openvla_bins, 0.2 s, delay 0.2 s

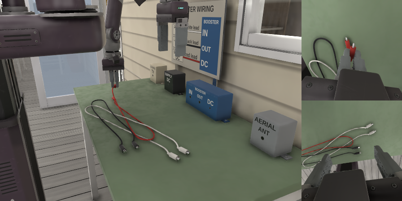R 58 -146 673, 2 94 35, 39 31 -86, 94. L -165 -74 1094, 2 93 36, 99 -6 10, 11. Base. Camera 1145, -2 -94 -35

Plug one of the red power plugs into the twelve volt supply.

128 128 128 128 128 128 255 154 121 145 129 172 143 0 128 128 128
